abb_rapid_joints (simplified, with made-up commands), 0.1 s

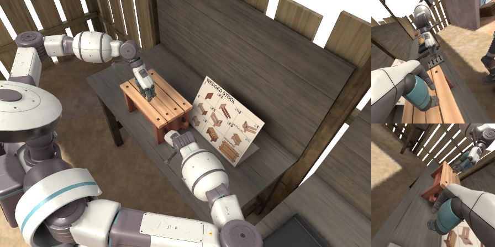R joints 97 51 -101 125 67 -40 -8, 541 -33 174, 24 -1 -97, 9 100 1, 9, tips 21 37 153, 23 79 155, 9 54 93. L joints 95 70 -86 110 114 -61 -53, 578 278 256, 0 0 -100, -9 100 0, 9, tips 21 -37 153, 23 -79 155, 9 -54 93. Torso joints 530. Base. Camera 123 -634 1323, 37 48 -79, 79 -62 0
T_ROB_R: MoveAbsJ [97.2,50.6,-101.2,124.9,66.6,-39.7,-8.2], v10, fine, tool0;
T_ROB_R: g_MoveTo 9.4;
T_ROB_R: Set_thumb [21.1,37.0,153.1];
T_ROB_R: Set_index [23.3,79.2,155.4];
T_ROB_R: Set_middle [8.8,54.5,93.3];
T_ROB_L: MoveAbsJ [95.2,70.3,-85.9,109.9,114.1,-61.3,-53.4], v10, fine, tool0;
T_ROB_L: g_MoveTo 9.3;
T_ROB_L: Set_thumb [21.1,-36.9,153.3];
T_ROB_L: Set_index [23.4,-78.9,154.8];
T_ROB_L: Set_middle [8.8,-54.4,92.9];
Set_torso [529.9];
Set_base [0.0,0.0,0.0];

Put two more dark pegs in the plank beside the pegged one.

T_ROB_R: MoveAbsJ [95.7,55.9,-103.7,124.7,68.4,-35.9,-14.3], v400, fine, tool0;
T_ROB_R: Set_thumb [20.6,37.3,153.4];
T_ROB_R: Set_index [23.2,79.3,155.5];
T_ROB_R: Set_middle [8.8,53.8,92.8];
T_ROB_L: MoveAbsJ [95.5,65.9,-86.7,111.5,110.9,-58.5,-47.2], v400, fine, tool0;
T_ROB_L: Set_thumb [20.8,-37.1,153.0];
T_ROB_L: Set_index [22.9,-79.6,155.2];
T_ROB_L: Set_middle [8.8,-54.4,93.0];
Set_torso [530.8];
